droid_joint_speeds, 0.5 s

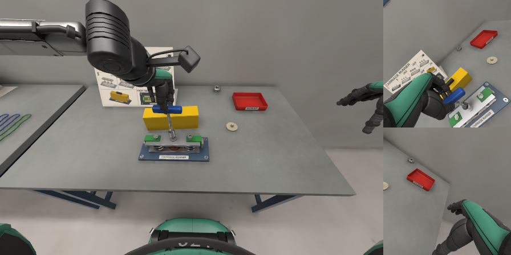R joints -5 62 41 116 64 -88 13, 427 -478 1022, 1 0 -100, 99 -14 1, 96, tips 15 -12 123, 21 106 124, 4 106 125, -13 107 122, -28 104 102. L joints 126 50 -103 131 73 -74 77, 432 83 1041, 0 -1 -100, -99 13 0, 14, tips 16 -29 124, 22 -59 126, 4 -58 125, -12 -56 122, -28 -54 109. Torso joints 241. Base. Camera 138 3 1289, 65 2 -76, 2 -100 0

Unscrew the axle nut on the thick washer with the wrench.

[0.00, 0.00, 0.00, 0.00, 0.00, 0.00, 0.00, 0.00, 0.000, 0.000, 0.000, 0.000, 0.000, 0.000, 0.000, 0.000, 0.000, 0.000, 0.000, 0.000, 0.000, 0.000, 0.000, -0.02, -0.02, -0.02, 0.03, -0.08, -0.02, 0.11, 1.00, 0.000, 0.000, 0.000, 0.000, 0.000, 0.000, 0.000, 0.000, 0.000, 0.000, 0.000, 0.000, 0.000, 0.000, 0.000, 0.000, 0.000, 0.000, 0.000]
